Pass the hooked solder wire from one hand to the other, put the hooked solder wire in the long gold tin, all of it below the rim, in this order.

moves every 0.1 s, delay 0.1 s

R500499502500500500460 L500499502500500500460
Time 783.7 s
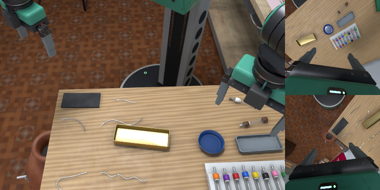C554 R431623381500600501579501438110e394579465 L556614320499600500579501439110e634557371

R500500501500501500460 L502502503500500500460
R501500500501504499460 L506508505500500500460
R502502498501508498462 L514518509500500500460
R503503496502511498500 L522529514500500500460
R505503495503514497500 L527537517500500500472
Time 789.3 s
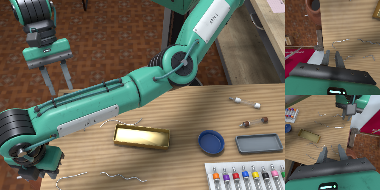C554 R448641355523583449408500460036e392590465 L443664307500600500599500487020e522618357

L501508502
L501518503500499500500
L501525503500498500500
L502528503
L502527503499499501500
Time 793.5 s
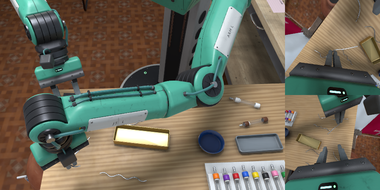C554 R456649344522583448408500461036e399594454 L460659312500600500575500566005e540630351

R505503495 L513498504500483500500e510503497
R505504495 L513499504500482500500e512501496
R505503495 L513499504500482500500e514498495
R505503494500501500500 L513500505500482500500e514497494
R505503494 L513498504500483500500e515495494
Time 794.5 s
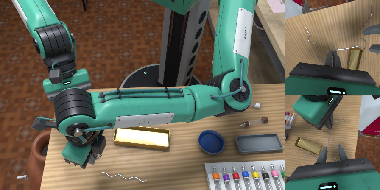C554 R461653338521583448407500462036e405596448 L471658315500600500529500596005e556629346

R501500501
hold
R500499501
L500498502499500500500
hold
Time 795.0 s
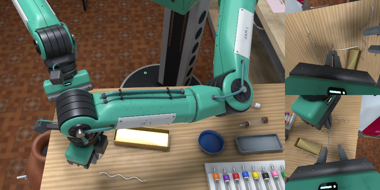C554 R461653338521583448407500462036e405596448 L472658315500600500527500596005e556629346

hold
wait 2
L499499501
R499499502
hold
hold
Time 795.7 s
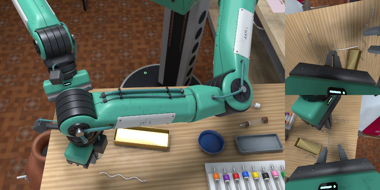C554 R461653338521583448407500462036e405596448 L471658315500600500527500596005e556629346

hold
R503500500500504500500 L500499501
R507503499500508500482
R511508496500512500500e512495488
R513512492500515500500
R511513491500514500500
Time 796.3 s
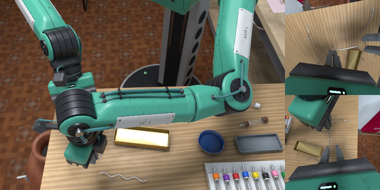C554 R464657336512583446402500478018e409594444 L471658315500600500527500596005e556629346

R508512492500510500500
R504508495500505500500
R502504498
R500501500
hold
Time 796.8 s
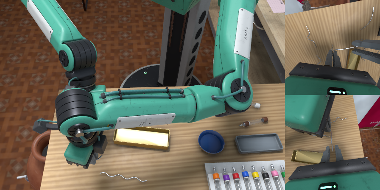C554 R467661333507583445401500487018e413596440 L471659315500600500527500596005e556629346

hold
R500499501500500500482
hold
hold
R500499502
hold
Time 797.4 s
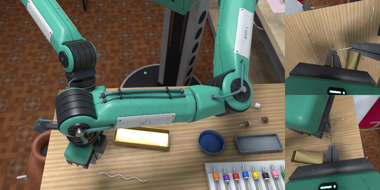C554 R467661333507583445401500487002e414596440 L471659315500600500527500596005e556629346

hold
L500498502500500500511
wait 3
L500498501
L500495501
L501488497
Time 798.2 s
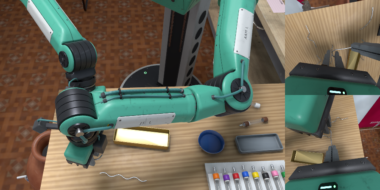C554 R467661333507583445401500487002e413596440 L471658315500600500527500596016e556629346

R501499502 L502480491
R503499503499496500500 L504471483
R506500504499492500500 L506465475e494470494
R510501505500488500500 L507463472500500500540e495462493
R513502506500484500500 L507466474499500500540
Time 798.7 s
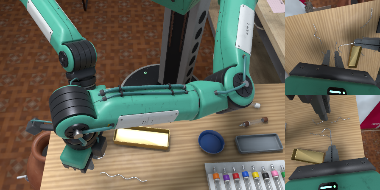C554 R469661333512583445402500479002e413597440 L473645306500600500527500596019e554617344

R515502507500482500500 L505475481499500500540
R515503507499482500500 L503484489500500500540
R515503507499481500500 L501491495500500500539
R516503507500481500500
R516502507500481500500
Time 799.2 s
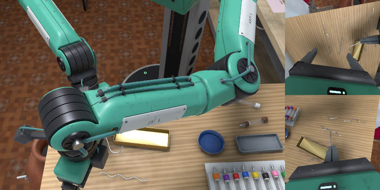C554 R477663336529583452414500448002e412603441 L475636298500600501527499596109e552610343

R516503508500481500500
R515503508500482500500
R515503507500482500500
R515503507500481500500
R516503507500481500500
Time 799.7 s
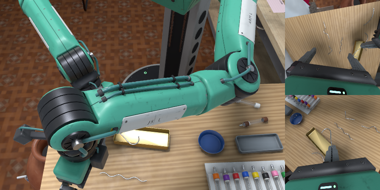C554 R485666339543583465437500422002e415610439 L475636298500600500527500596109e552610343

R516503507499482500500
R515502507499482500500
R514503507500482500500
R512502506500484501500
R510502506500488500500
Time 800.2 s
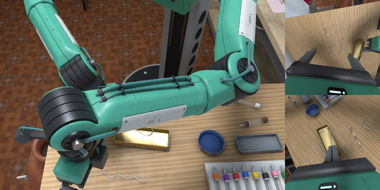C554 R493667342553583481467500406002e422615435 L475636298500600500527500596109e552610343

R507500504500493500500
R503499503500496500500
R501499502
hold
hold
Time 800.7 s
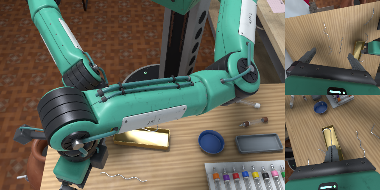C554 R495668344554583487477500403002e424616434 L475636298500600500527500596109e552610343

hold
R500502501500501502500
R500507501501502505500
R500514501502503508500
R499520501503505510500
R500521502502504508500
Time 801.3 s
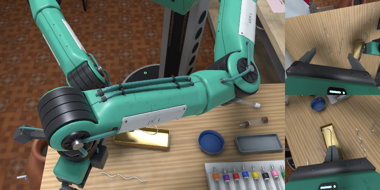C554 R495673343547588487473500404002e427614432 L475636298500600500527500596109e552610343

R500520502501502505500
R499517502
R499512502
R500507502
R500504501
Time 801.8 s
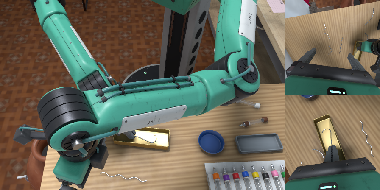C554 R495682343541591487470500404002e429617431 L475636298500600500527500596109e552610343

hold
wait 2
R500499502
R500498502500501501511
hold
R500498501
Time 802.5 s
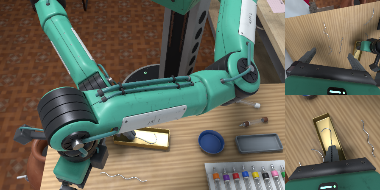C554 R495683343540591487470500405013e429617431 L475636298500600500527500596109e552610343

hold
R500497501
R500495501
R500491502
R500483502
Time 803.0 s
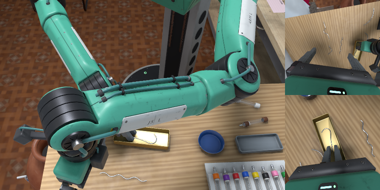C554 R495682343540591487470500405013e428616431 L475636298500600500527500596109e552610343

R500475502
R500467502
R500461501500499500540
R500456501500499500540
R500455502500500500540
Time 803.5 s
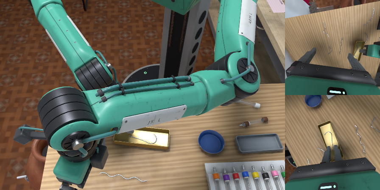C554 R495666343540591487470500405027e427606431 L475636298500600500527500596109e552610343

R500459502500500500540e500478499
R500466502500500500540e501481498
R500476502500500499533e502489498
R500485501
R499493501500500500500
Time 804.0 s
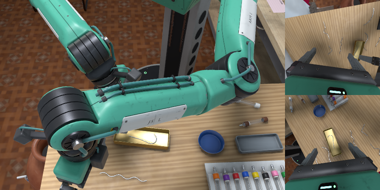C554 R495649343540591487470500405110e426598431 L475636298500600500527500596109e552610343

hold
hold
R500499502
hold
hold
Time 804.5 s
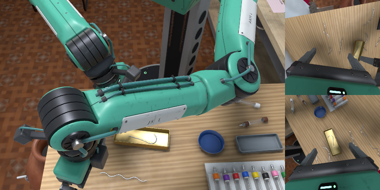C554 R495648343540591487470500405110e426597431 L475636298500600500527500596109e552610343

hold
hold
hold
hold
hold
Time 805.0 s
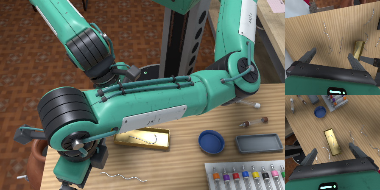C554 R495648343540591487470500405110e426597431 L475636298500600500527500596109e552610343

done
